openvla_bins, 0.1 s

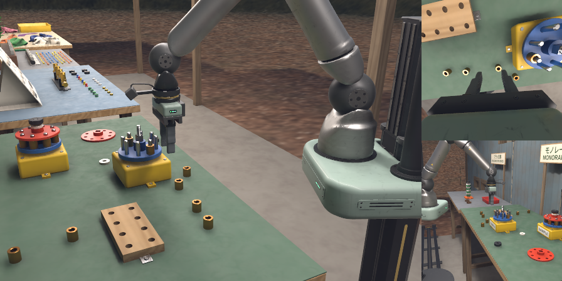R -112 12 1054, -1 94 35, -38 -32 87, 44. Base. Camera 527, 0 -94 -35

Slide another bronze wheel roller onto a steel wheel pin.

139 137 114 128 139 132 101 128 128 128
